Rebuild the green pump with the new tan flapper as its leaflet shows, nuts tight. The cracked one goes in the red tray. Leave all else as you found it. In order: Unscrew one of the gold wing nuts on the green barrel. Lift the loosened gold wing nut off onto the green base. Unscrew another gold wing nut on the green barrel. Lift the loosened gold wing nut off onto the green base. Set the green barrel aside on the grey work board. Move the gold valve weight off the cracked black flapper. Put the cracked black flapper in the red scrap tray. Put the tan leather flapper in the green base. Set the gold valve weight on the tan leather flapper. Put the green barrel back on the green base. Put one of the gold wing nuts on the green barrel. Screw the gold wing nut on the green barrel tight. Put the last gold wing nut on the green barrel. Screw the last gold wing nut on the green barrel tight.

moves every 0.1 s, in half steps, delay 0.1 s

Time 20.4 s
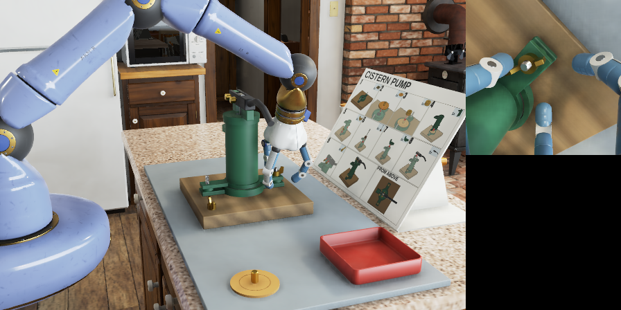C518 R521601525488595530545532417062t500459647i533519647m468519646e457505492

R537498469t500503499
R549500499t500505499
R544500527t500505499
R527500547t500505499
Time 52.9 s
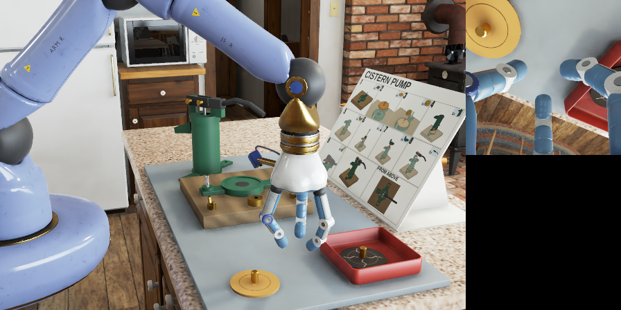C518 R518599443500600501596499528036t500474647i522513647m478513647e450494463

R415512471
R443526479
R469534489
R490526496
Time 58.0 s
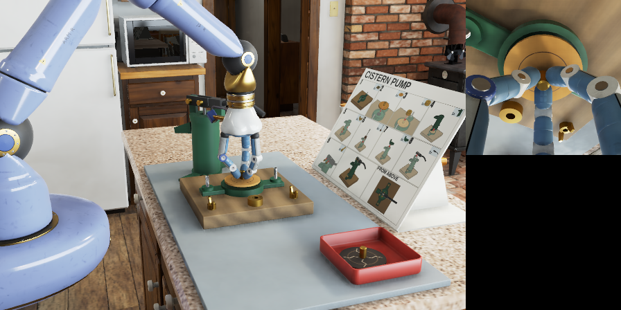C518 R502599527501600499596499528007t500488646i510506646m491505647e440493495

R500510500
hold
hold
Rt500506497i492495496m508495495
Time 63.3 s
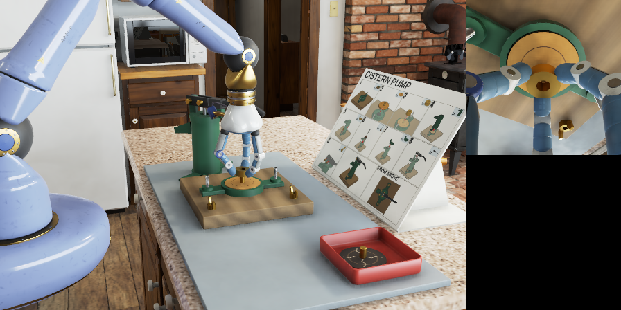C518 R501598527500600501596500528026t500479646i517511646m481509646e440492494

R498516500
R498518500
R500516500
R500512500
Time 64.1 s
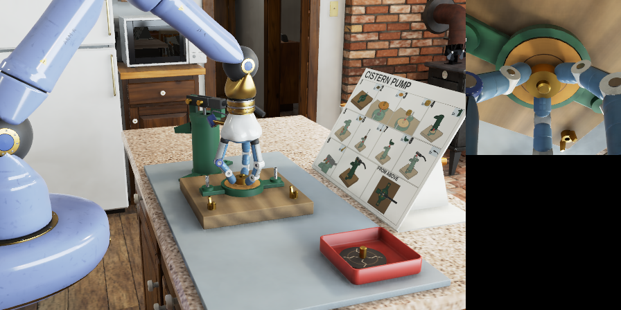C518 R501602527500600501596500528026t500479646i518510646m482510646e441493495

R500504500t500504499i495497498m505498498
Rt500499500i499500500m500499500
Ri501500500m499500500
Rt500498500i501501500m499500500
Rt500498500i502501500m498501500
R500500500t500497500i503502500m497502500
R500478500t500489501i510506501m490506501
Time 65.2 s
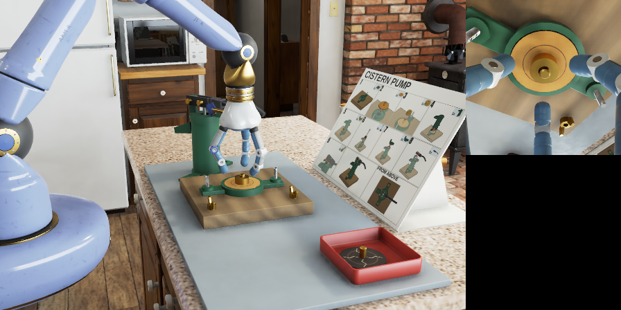C518 R500590526500600502596500526068t500457647i535520647m464520647e435488492

R463388506498514502500t500484500i516509500m485509500
R452390521498516502500t500488500i512507500m488507500
R445398540498516502500t500493500
R441408558500516502500
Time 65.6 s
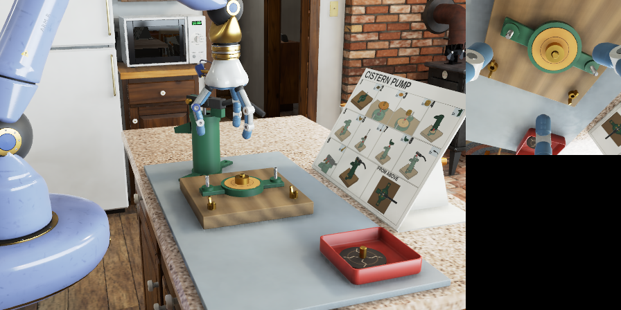C518 R491568529501600500599499516106t500439647i552530647m447530647e423482487

R443416570500516502500
R456438586500516500500
R470466603500514500500
R485490611500512502500
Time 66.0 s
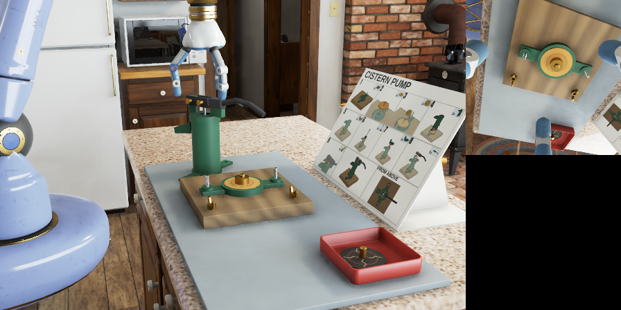C518 R480552545501600500600499505109t500437647i554531647m446531647e421482492

R495504613500512502500
R499510611500512500500
R500516603502510498500
R499530573502508498500
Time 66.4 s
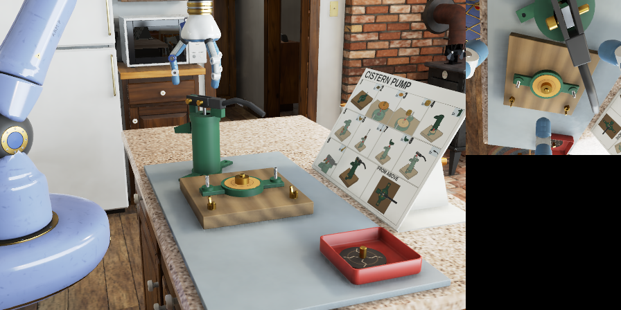C518 R479553568500600499600500496109t500437647i554531647m446531647e428492507

R500538540
R500526516
R501510504502500500500
hold
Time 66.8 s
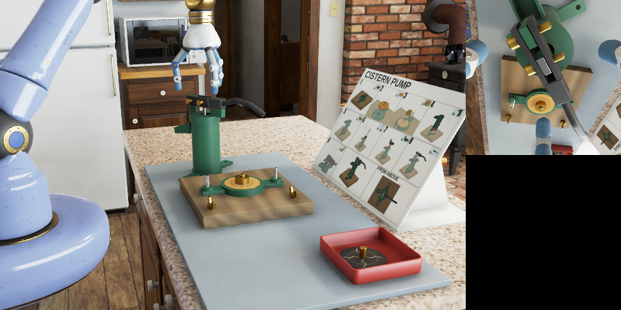C518 R479559576500600499600500493109t500437647i554531647m446531647e429495511

hold
R500522500t500505500i498499500m502499500
R500544498500498500500t500508500i496498500m504497500
R500556498500496500500t500506500m504497500
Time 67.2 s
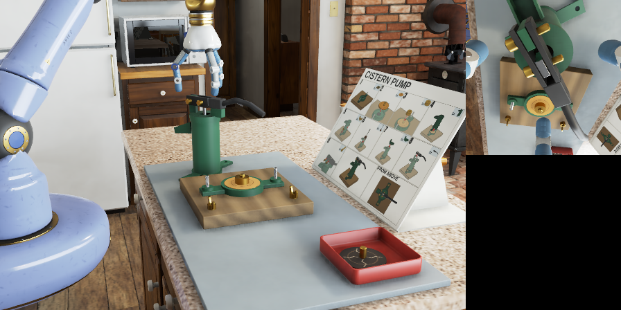C518 R479562576500600500600500493106t500440647i553531647m447531647e429496511

R500558498t500502500i496498500m504497500
R500558498500498500500i496498500m505498500
R502558500500496500500i496498500m505498500
R502552500t500502500i496498500m505498500
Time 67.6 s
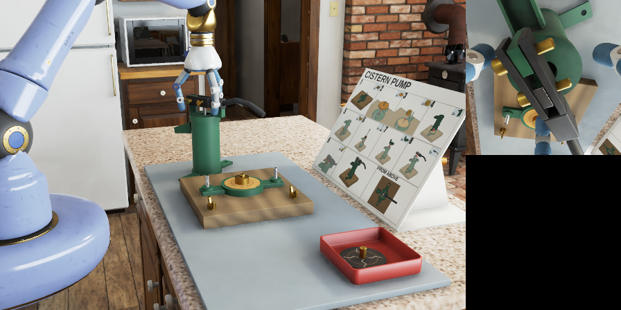C518 R479574576500600500600500496096t500444647i548528647m452528647e430497513

R500542500t500503500i496497500m504497500
R498526498t500503500i496497500m504497500
Rt500503500i496497500m504497500
R500500500t500504500i496498500m504498500
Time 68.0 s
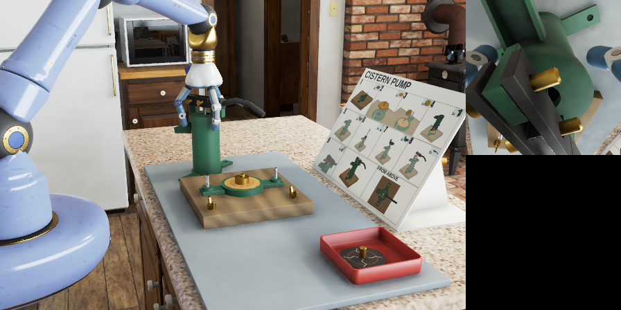C518 R479582576500600500600500497086t500447647i544525647m457524647e431498513

Rt500505500i496498500m504498500
Rt500505500i496498500m504498500
Rt500505500i496497500m504498500
Rt500505500i496497500m504498500
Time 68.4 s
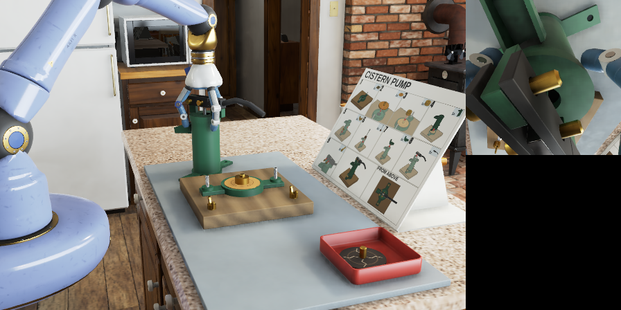C518 R479582576500600500600500497075t500453647i539523647m462522647e431498513

Rt500505500i496497500m504498500
Rt500505500i499500500m504498500
Rt500505500m499500500
Rt500513497i483491495m516491495
Rt500525492i467481486m532481486
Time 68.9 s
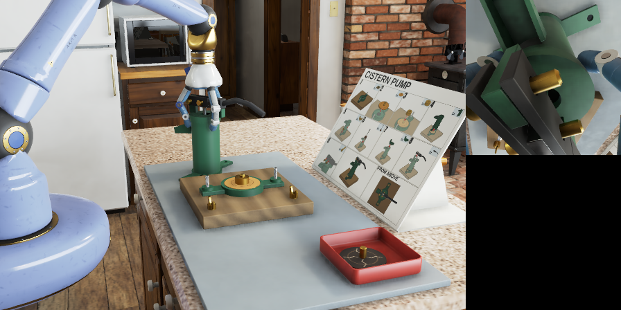C518 R479582576500600500600500497066t500459646i536521646m465520646e431498513

Rt500535486i457475476m543475476
hold
Rm542477477
R500496500500498500500
R500488500
R500478500
R500468498
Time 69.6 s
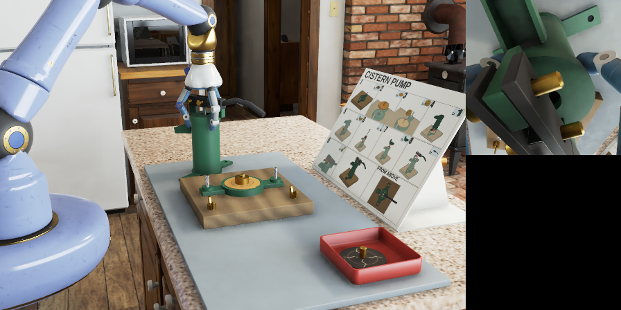C518 R479582576500600500600500497064t500460646i535520646m465519646e431498513

R500458498
R498444498
R498416498
R498410498
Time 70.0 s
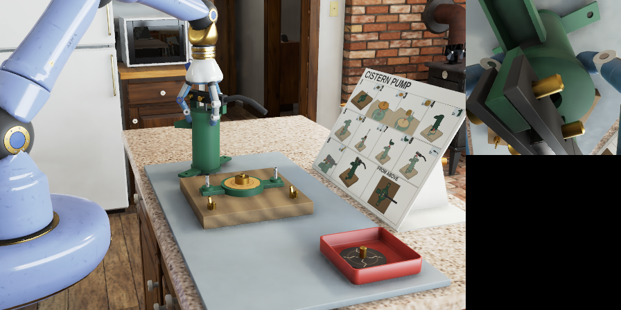C518 R479578576500600500600500497064t500461646i536520646m466520647e431497513

R496416497
R496430497
R498436500
R498454498
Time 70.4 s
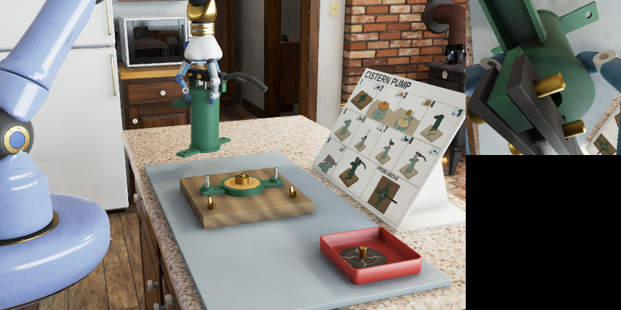C518 R479562576500600500600500498064t500461646i536520646m466520647e430495511

hold
hold
hold
R505482466499512496500
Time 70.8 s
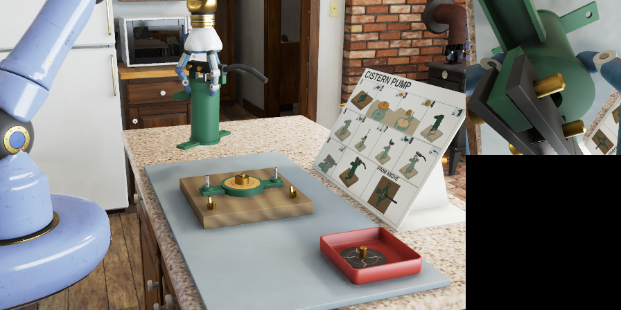C518 R480560576500600500600500498064t500461646i536520646m466520647e430496511

R516480436497524493500
R528480413497530493500
R532486410499532496500
R534488412499532496500
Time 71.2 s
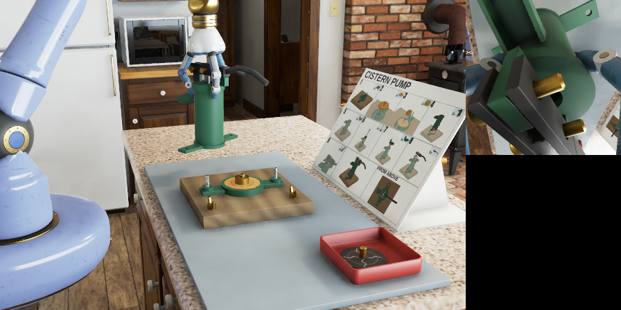C518 R484560563503600498598497481064t500461646i537519647m466520647e427489503

R533486414498532498500
R536482412498532498500
R536486412498532500500
R536484412498532500500
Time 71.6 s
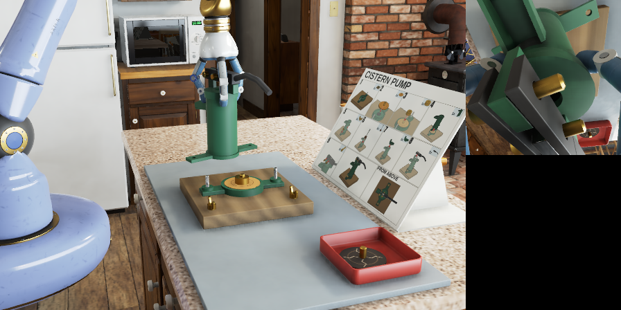C518 R492561545503600497591496458064t500461646i536519647m466520647e427486496

R533484416500530500500
R529482428500526498500
R523484441498520498500
R511484467498512500500
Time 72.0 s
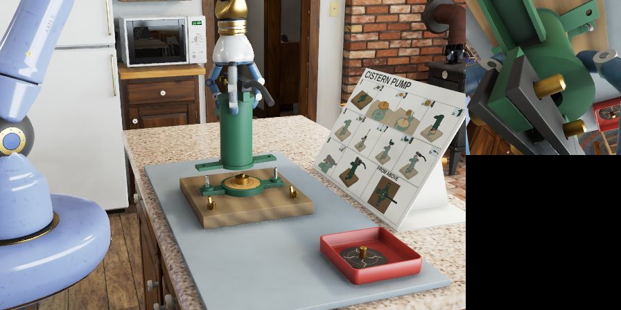C518 R500562529502600497580496440064t500461646i536520647m466520647e428485492

hold
hold
hold
hold
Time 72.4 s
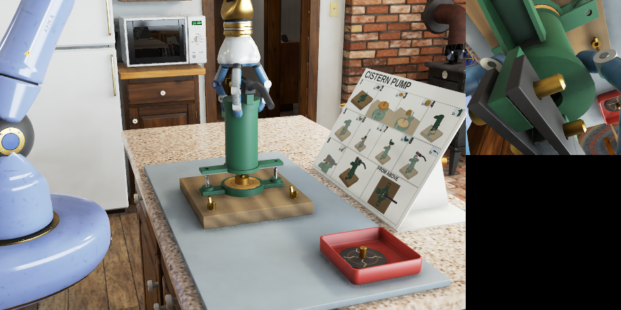C518 R501562527502600496578496438064t500461646i536520647m466520647e428485491

hold
R496480497
R494480497
hold
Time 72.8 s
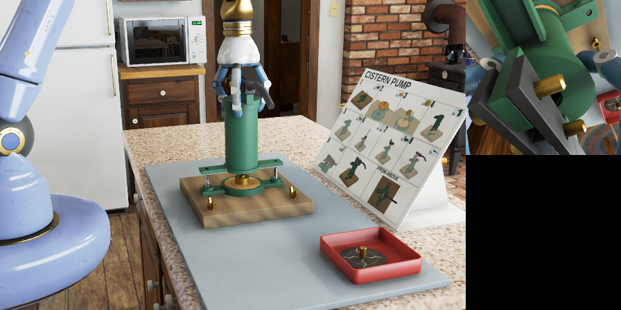C518 R501562526502600496578496438064t500461646i536520647m466520647e428485491

hold
hold
R498486500498500498500
R500490502496500497500
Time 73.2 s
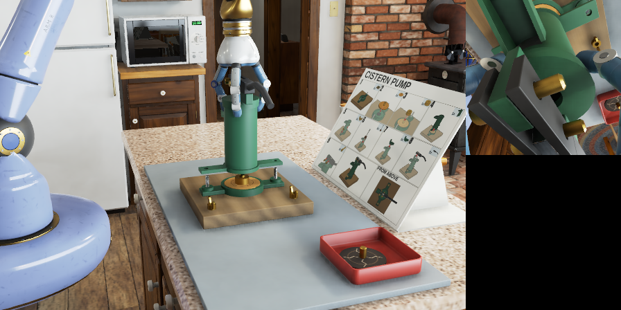C518 R501562526502600496578496438064t500461646i536520647m466520647e428485491

R500492502
R498492500
R496494497
R496494497
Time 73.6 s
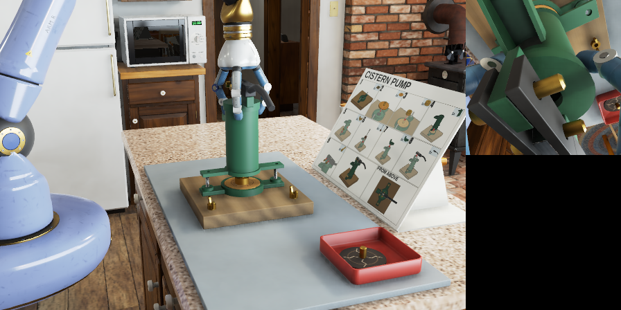C518 R501564527502600495578495438064t500461646i536520647m466520647e429485492

R496496499
R496498499
R496500497
R496502497
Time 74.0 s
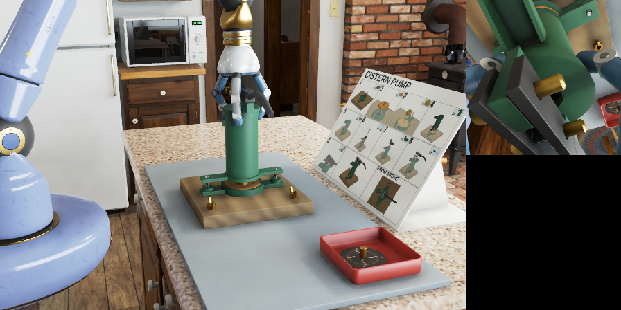C518 R501568527502600495578495438064t500461646i536520647m466520647e429486493

R498502498
R496500499
R496494499
hold
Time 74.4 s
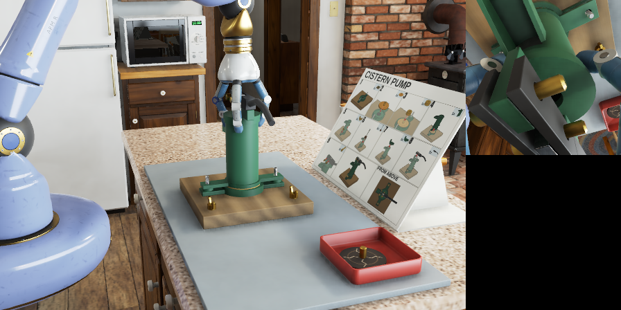C518 R501571527503600495578495438064t500461646i537520647m466520647e430486493

hold
R498506498t500517495i476487492m523487492
R498506498500502500500t500499500i500500501m501500500
Ri501500500m499500500
R498504500498500500500t500498500i501500500m499500500
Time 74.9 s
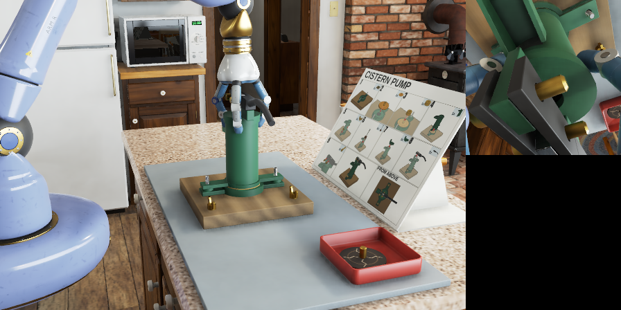C518 R501571527503600495578495437067t500460646i539521647m465521647e430486493

Rt500499500i500501500m499500500
Rt500498500i501501500m498501500
Rt500492501i506504500m491505500
R500496498t500487500i511508499m487507500
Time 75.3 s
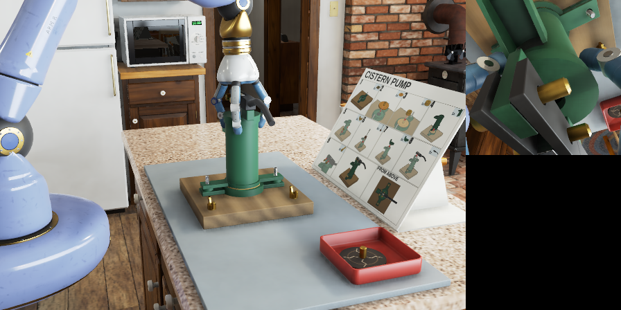C518 R501571527503600494578494437072t500457646i541522647m463522647e430486493

R500472498504502503500t500483500i514509499m485508500
R500446498508504503500i509506500
R500432498508504503500t500493500i504503500
R502426498506506503500
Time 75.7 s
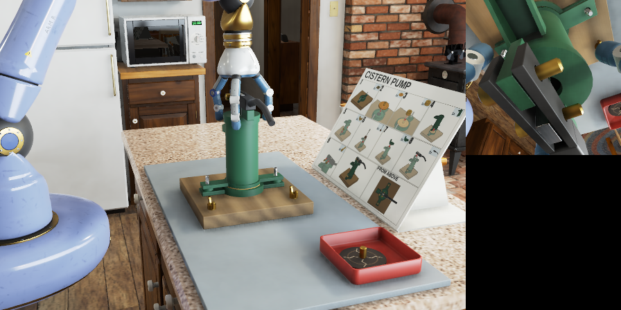C518 R501566526502600497577497436104t500441646i553530647m449530647e429485492

R506420499504508503500
R512418498502510502500
R531442499
R545472499
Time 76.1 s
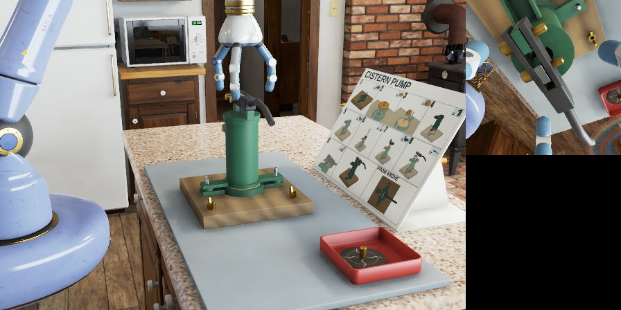C518 R503547526500600500573500432108t500438646i554531647m447531647e431486491

R535494499
R514500498
hold
hold
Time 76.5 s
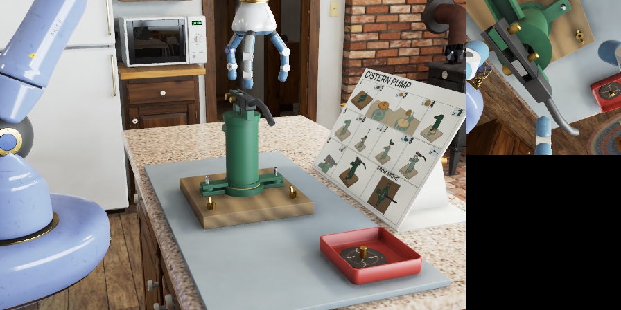C518 R508546526500600500573500431108t500438646i554531647m447531647e435488492

hold
hold
R500498502
R502500502
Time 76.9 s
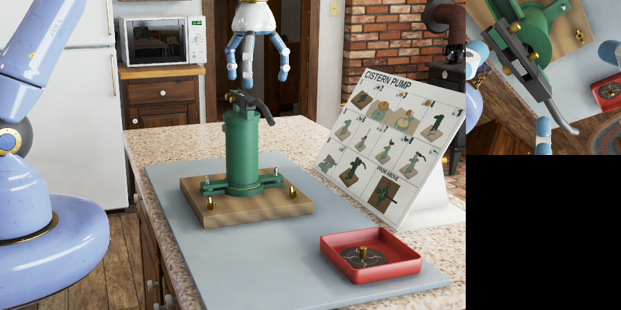C518 R508546526500600500573500431108t500438646i554531647m447531647e435488492

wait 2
R500498500
hold
R515504494501502496500t500510500i496497500m504498500
R543512486503502492500t500516500i491495500m509495500
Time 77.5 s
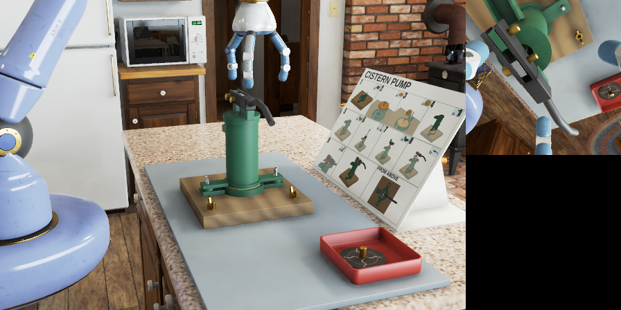C518 R509546526500600500573500431107t500439646i554531647m447531647e435489492

R572526477504500488500t500513500i490494500m510494500
R592544468504498486500t500505500i490494500m510494500
R586566465t500501500i490494500m510494500
R562592463500500498500t500501500i490494500m510494500
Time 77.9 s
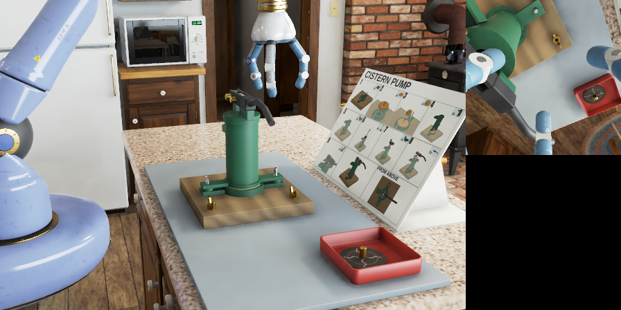C518 R525553521507600503573496431080t500453647i542524647m458524647e445495492

R535612467497500506500t500507500i490494500m510494500e539536510
R514622472496500510500t500512500i495498500m505497500
R499624478496500510500t500511500i495497500m505497500
R490620484497500506500t500504499i493496498m507496498
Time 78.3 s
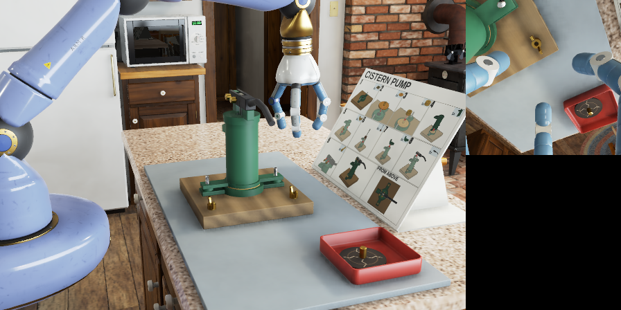C518 R531577515502600501573499431059t500462647i533519647m468518647e453502494

R485602492t500512496i479488493m520488493
R484578496500498500500t500504499i496498499m504498499
R490548496t500499501i505503502m494504502
R496520497
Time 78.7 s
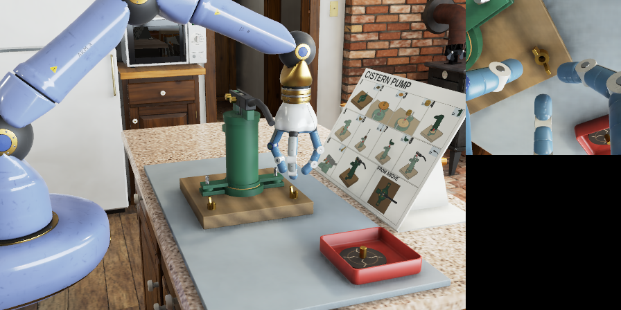C518 R528597513500600500573500432036t500470645i521512644m479512644e455505495

R498504500
hold
Ri501501500
R502508500t500505500i495497500m505497500
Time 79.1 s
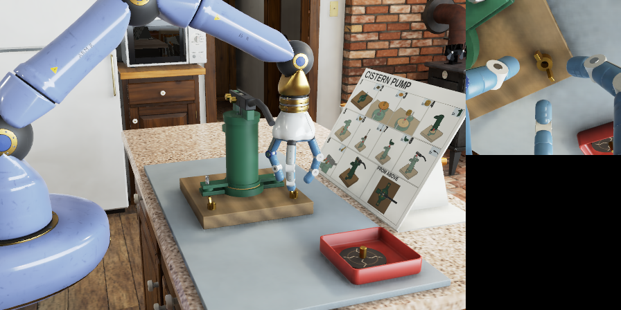C518 R528598513500600500573500432051t500466646i528517646m471517647e455505495

R502524502t500510500i490494500m510494500
R502534502t500511500i490494500m510494500
R502534502t500511500i490494500m511494500
R502524502t500511500i489494500m511494500
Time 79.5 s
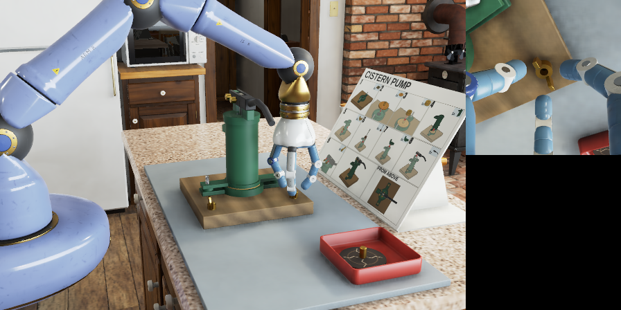C518 R528603513500600500573500432033t500475646i521512647m479512647e456507496

Rt500502500i498499499m502499499
Rt500504498i493496497m507496497
Rt500507497i490494495m509494495
R500500500t500508497i489493495m511494495
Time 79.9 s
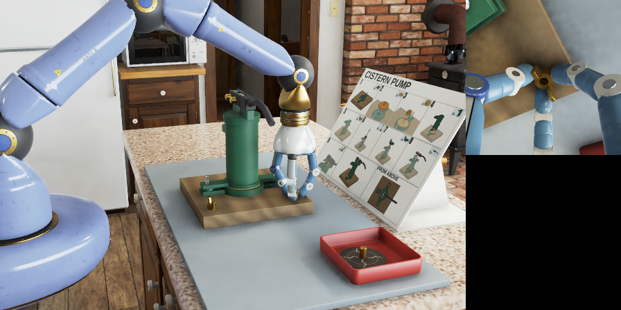C518 R529606513500600500573500432016t500484646i514508646m487507646e457508496

hold
Rm508497496
hold
R500484500
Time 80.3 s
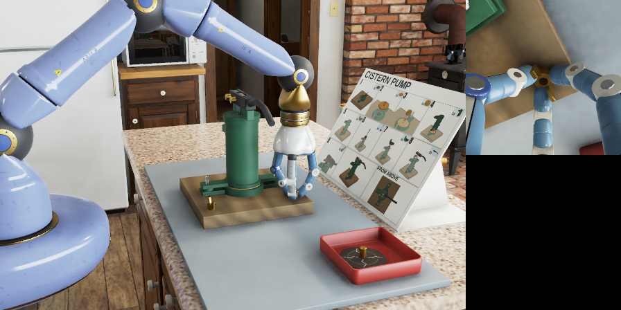C518 R529606513500600500573500432013t500485646i513508646m488506645e457508496

R500458500
R497436504
R494428511501500504500
R489442529503498509500t500504498i493496496m504499498
